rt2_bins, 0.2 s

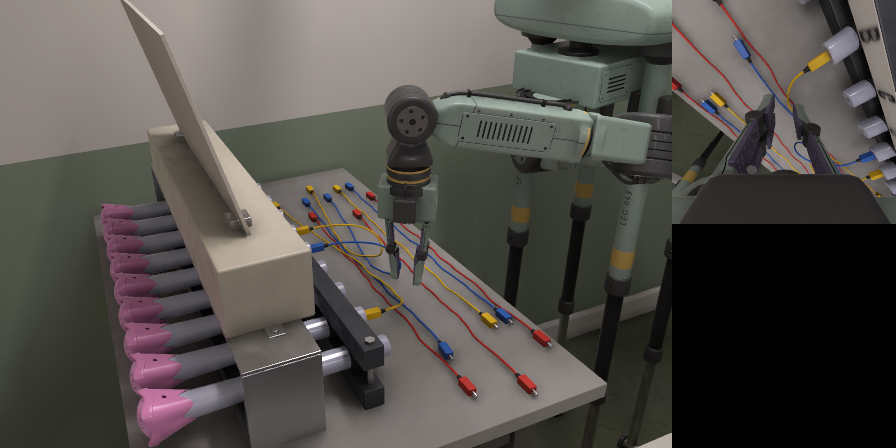R 698 132 104, 0 -1 -100, 69 -72 0, 23. Base. Camera 1235 771 600, -48 -75 -45, -83 56 -4

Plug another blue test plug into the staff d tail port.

0 128 155 128 129 127 157 205 128 128 128
